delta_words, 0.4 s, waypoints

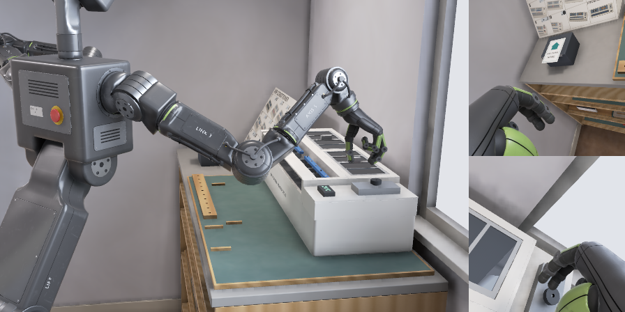R 333 399 1464, -7 100 -1, 100 7 4, 37, tips 15 21 125, 24 73 126, 6 73 125, -10 41 66, -21 39 59. L -388 390 1976, 0 100 1, -60 1 -80, 47, tips 15 -16 125, 24 -78 126, 6 -78 126, -10 -40 66, -21 -39 59. Base. Camera 639, 0 26 97, 100 -1 0

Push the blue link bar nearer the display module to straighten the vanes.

R left 60 away 70 ccw 4 tipleft 8 close 1t500500500i500500500m500500500r500500500l500500500 L right 0 close 1t500500500i500499500m500499500r501501499l500500500 B500500500
